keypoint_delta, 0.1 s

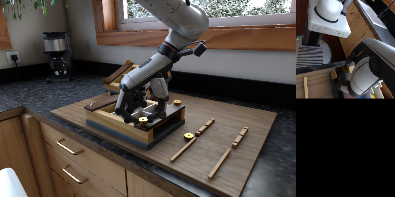R -22 247 501, 0 100 -2, -99 0 -16, 9, tips 27 45 154, 25 87 157, 9 64 89, -14 61 80, -32 60 72. Base. Camera 334, -1 33 94, 100 3 0

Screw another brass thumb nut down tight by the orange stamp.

R501500498504499504495500504t499500500i500501500m500500500r500500500l501500500 B500500500
